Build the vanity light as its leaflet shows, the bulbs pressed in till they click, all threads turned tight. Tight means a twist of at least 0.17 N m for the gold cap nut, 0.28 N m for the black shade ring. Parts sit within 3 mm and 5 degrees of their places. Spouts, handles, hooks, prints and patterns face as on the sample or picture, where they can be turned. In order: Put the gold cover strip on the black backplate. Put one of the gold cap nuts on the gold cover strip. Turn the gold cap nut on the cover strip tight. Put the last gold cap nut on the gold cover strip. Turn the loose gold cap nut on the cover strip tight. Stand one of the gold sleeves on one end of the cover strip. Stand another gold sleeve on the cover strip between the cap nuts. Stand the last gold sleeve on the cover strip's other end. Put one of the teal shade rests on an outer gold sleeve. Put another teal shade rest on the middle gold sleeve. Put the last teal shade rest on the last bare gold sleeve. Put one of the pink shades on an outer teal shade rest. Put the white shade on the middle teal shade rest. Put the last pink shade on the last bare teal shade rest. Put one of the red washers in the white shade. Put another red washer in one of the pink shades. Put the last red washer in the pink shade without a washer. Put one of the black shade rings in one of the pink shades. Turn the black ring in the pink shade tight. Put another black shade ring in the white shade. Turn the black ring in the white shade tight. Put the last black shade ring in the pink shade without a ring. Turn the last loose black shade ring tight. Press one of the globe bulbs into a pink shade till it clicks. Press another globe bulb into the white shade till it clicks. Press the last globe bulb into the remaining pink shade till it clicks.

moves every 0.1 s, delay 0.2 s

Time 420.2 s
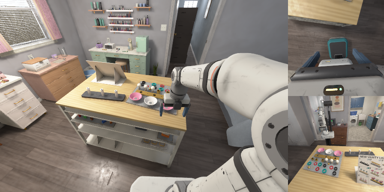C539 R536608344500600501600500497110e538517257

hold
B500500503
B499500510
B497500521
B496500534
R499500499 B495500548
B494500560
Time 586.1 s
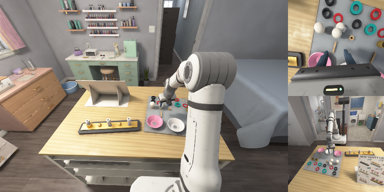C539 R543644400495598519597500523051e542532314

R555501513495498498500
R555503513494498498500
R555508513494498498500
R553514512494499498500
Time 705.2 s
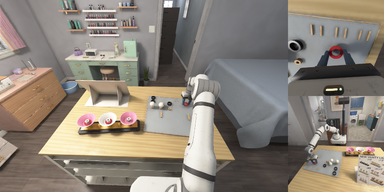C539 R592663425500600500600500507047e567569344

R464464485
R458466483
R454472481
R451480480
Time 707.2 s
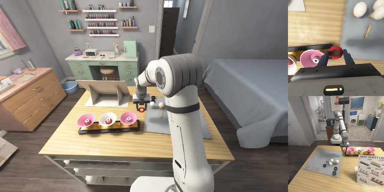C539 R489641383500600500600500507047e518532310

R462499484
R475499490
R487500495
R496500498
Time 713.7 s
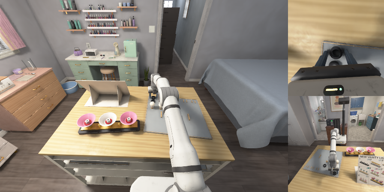C539 R521668452499599510600500509056e531587356

hold
hold
hold
R500500500500500500494
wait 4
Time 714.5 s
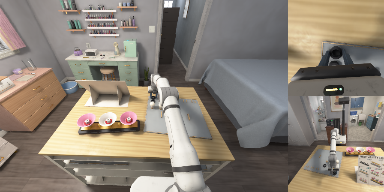C539 R521668452499599510600500509041e531587356

R500488500
R499477499
R494470495
R487471491
R477467485
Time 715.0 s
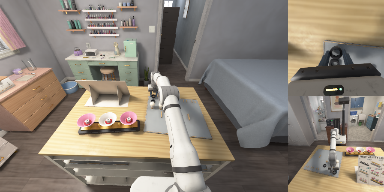C539 R521662452499599510600500509041e531585356

R470464479
R467465473
R466470469500501500500
R466478464
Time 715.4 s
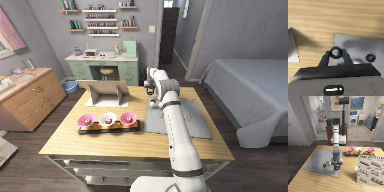C539 R509646443499599511600500509041e525568347

R466485459
R467493456
R467497456
R465499457
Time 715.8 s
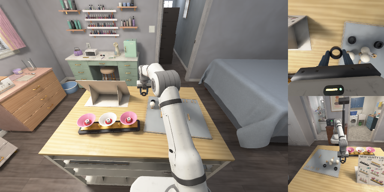C539 R496640429499599511600500508041e520556338

R463500458
R461500461
R459499463
R457499465
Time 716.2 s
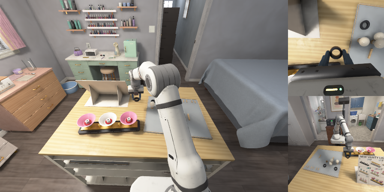C539 R482640410499599511600500508041e514545326

R455500467
R453500470
R452500472
R451500474
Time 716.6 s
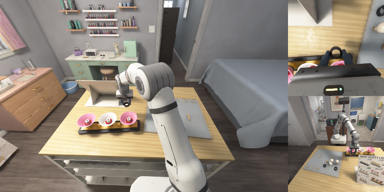C539 R463639396499599511600500508041e507541318

R450500476500501500500
R449500479
R448500481
R448500482
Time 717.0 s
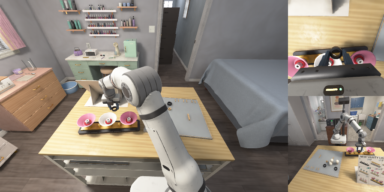C539 R442639385500599511600499507041e497542314

R447500484
R447500485
R448500485
R454500486
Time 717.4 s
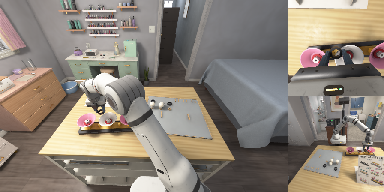C539 R417639376500599510600499507041e483551312

R463500489
R476500493
R487500497
hold
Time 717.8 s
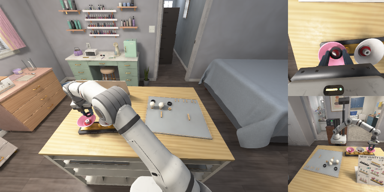C539 R402639372500599510600500507041e475558311

R499500500
hold
hold
R501504490
R501509482
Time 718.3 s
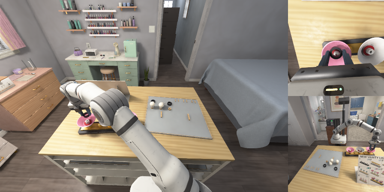C539 R400640371499599510600500507041e473561311

R501515483
R500519491
R500517497
R500511499
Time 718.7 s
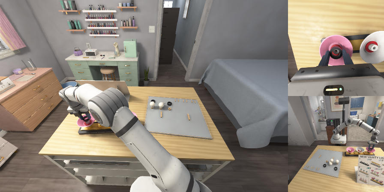C539 R400646365499599510600500507041e472559309

hold
hold
R500502500500500500510
R500502500500500500508
hold
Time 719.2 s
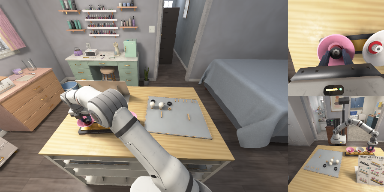C539 R400648365499599510600500507041e472559309

R500501500
R500500499499500500500
R500499499496500500500
R500499500493500500500
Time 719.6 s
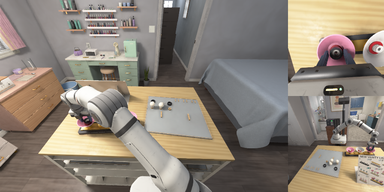C539 R400648365499599510600500507049e472559309

R500499501493500500500
R500499500495500499500
R500499499497500499500
R501500500499500500500
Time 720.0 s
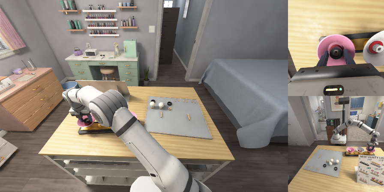C539 R400648365500600503600500507049e471562311

hold
hold
hold
R499500500500496500500
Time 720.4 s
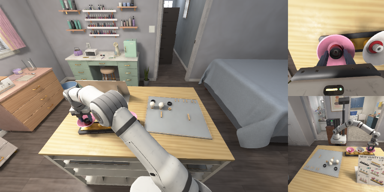C539 R400648365500600500600500507049e471563312

R500500500500477500500
R500500500500456500500
R500499500499445500500
R500499500499443500500
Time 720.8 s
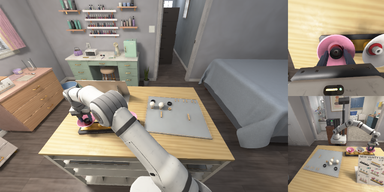C539 R400648365500600500598500520049e471563312

R500500500500443500500
R500500499500443500500
R500500499500443500500
R500500500500443500500
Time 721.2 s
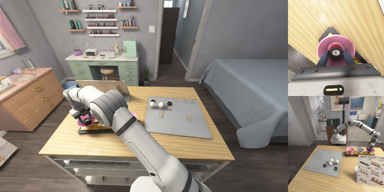C539 R400648365500600500552500585049e471563312

R500500500500443500500
R500500500500443500500
R500500500499443500500
R501500500499443500500
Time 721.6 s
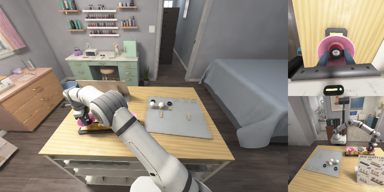C539 R400648365500600500462500592049e471563312

R500500500500443500500
R500499500500442500500
R500499500500442500500
R500500500500443500500
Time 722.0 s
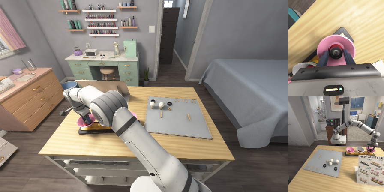C539 R400648365500600500410500543049e471563312

R500500500500443500500
R500500500500447500500
R500500500500466500500
R500499500500487500500
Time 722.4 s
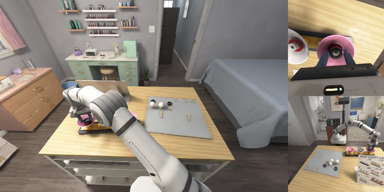C539 R400648365500600500408500462049e471563312

hold
R500500500500500500488
hold
hold
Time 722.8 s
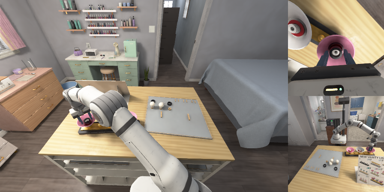C539 R400648365500600501423500436049e471563312

hold
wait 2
R500499499499500500496
hold
hold
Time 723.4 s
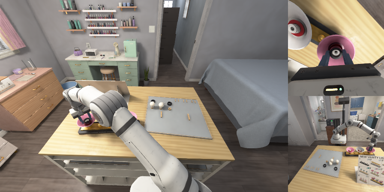C539 R400648365500600501423501436041e471563312

hold
hold
R500500499500524500500
R500500499500547500500
R500500499501557500500
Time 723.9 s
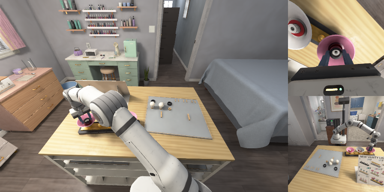C539 R400648365500600500421500438041e471563312

R500500499501557500500
R500500499500557500500
R500500499500558500500
R500500499500558500500
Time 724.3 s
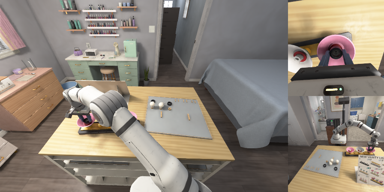C539 R400648365500600500403500525041e471563312

R500500499501557500500
R500500499501557500500
R499500500500557500500
R499500500500558501500
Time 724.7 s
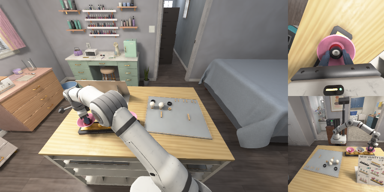C539 R400649365501600500454500589041e471563312

R499500500501558501500
R499500500501557500500
R499500500501557500500
R499500500501557500500
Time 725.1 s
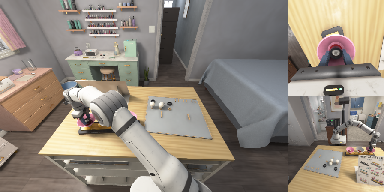C539 R400649365500600500526500597041e471563312

R499500500501557500500
R500500500501557500500
R500500500501558500500
R500501500501558500500
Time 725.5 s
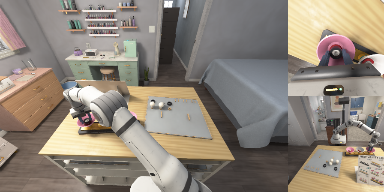C539 R400649365500600500589500546041e471563312

R500501500500557500500
R500501500500557500500
R500501500500557500500
R500501500500557500500
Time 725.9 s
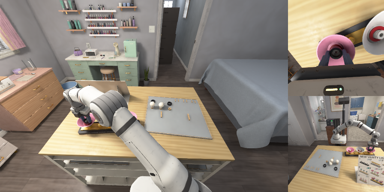C539 R400649365500600500589500455041e471563312

R500501500500558500500
R500501500500558500500
R500501500501557500500
R500501500501557500500
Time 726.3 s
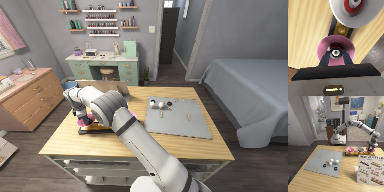C539 R400649365500600500526500403041e471563312

R500501500500554500500
R500501500500534500500
R500501500500513499500
hold
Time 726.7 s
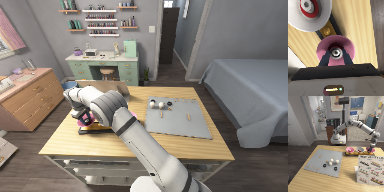C539 R400649365500600500460500408041e471563312

hold
R500501500500499500510
R500501500500499500508
R500500500
